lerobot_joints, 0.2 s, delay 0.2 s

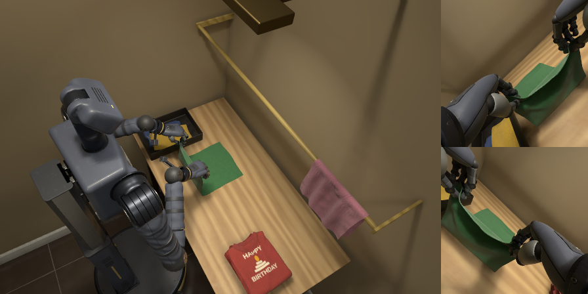R joints 2 20 -48 129 -20 -80 46, 400 -50 967, 21 4 -98, 97 9 21, 0, tips 16 44 122, 21 58 125, 4 58 124, -12 55 122, -27 56 109. L joints -5 30 -21 129 18 -61 14, 432 140 969, 18 -11 -98, -89 39 -21, 0, tips 15 -45 122, 22 -57 126, 4 -56 124, -13 -53 121, -28 -54 109. Torso joints 837. Base. Camera -45 -696 2248, 39 44 -81, 79 -61 4
{"right_j1.pos": 2.3, "right_j2.pos": 19.6, "right_j3.pos": -48.4, "right_j4.pos": 129.2, "right_j5.pos": -19.9, "right_j6.pos": -80.3, "right_j7.pos": 46.4, "right_grip.pos": 0, "right_thumb_x.pos": 15.5, "right_thumb_y.pos": 44.5, "right_thumb_z.pos": 121.6, "right_index_x.pos": 20.5, "right_index_y.pos": 57.5, "right_index_z.pos": 124.7, "right_middle_x.pos": 4.1, "right_middle_y.pos": 58.3, "right_middle_z.pos": 124.1, "right_ring_x.pos": -12.4, "right_ring_y.pos": 54.8, "right_ring_z.pos": 121.9, "right_little_x.pos": -27.4, "right_little_y.pos": 56.1, "right_little_z.pos": 109.4, "left_j1.pos": -5.0, "left_j2.pos": 30.4, "left_j3.pos": -21.1, "left_j4.pos": 129.1, "left_j5.pos": 18.2, "left_j6.pos": -61.3, "left_j7.pos": 13.9, "left_grip.pos": 0, "left_thumb_x.pos": 15.3, "left_thumb_y.pos": -44.9, "left_thumb_z.pos": 121.9, "left_index_x.pos": 21.8, "left_index_y.pos": -57.1, "left_index_z.pos": 125.6, "left_middle_x.pos": 3.9, "left_middle_y.pos": -56.3, "left_middle_z.pos": 124.0, "left_ring_x.pos": -12.7, "left_ring_y.pos": -52.8, "left_ring_z.pos": 121.4, "left_little_x.pos": -27.9, "left_little_y.pos": -54.0, "left_little_z.pos": 109.2, "t1.pos": 837.2, "forward.pos": 0.0, "left.pos": 0.0, "turn_left.pos": 0.0}

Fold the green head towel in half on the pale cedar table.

{"right_j1.pos": 10.4, "right_j2.pos": 17.1, "right_j3.pos": -41.5, "right_j4.pos": 123.1, "right_j5.pos": -5.7, "right_j6.pos": -84.0, "right_j7.pos": 41.2, "right_grip.pos": 0, "right_thumb_x.pos": 16.9, "right_thumb_y.pos": 53.2, "right_thumb_z.pos": 117.9, "right_index_x.pos": 20.2, "right_index_y.pos": 49.7, "right_index_z.pos": 121.8, "right_middle_x.pos": 4.2, "right_middle_y.pos": 56.9, "right_middle_z.pos": 123.7, "right_ring_x.pos": -12.4, "right_ring_y.pos": 55.2, "right_ring_z.pos": 121.9, "right_little_x.pos": -27.3, "right_little_y.pos": 56.1, "right_little_z.pos": 109.4, "left_j1.pos": 8.3, "left_j2.pos": 27.1, "left_j3.pos": -23.7, "left_j4.pos": 120.3, "left_j5.pos": 24.2, "left_j6.pos": -70.5, "left_j7.pos": 12.9, "left_grip.pos": 0, "left_thumb_x.pos": 16.4, "left_thumb_y.pos": -54.7, "left_thumb_z.pos": 118.0, "left_index_x.pos": 20.8, "left_index_y.pos": -47.7, "left_index_z.pos": 122.3, "left_middle_x.pos": 4.0, "left_middle_y.pos": -55.1, "left_middle_z.pos": 123.5, "left_ring_x.pos": -12.7, "left_ring_y.pos": -53.6, "left_ring_z.pos": 121.4, "left_little_x.pos": -27.8, "left_little_y.pos": -53.9, "left_little_z.pos": 109.3, "t1.pos": 837.2, "forward.pos": 0.1, "left.pos": 0.0, "turn_left.pos": 0.0}
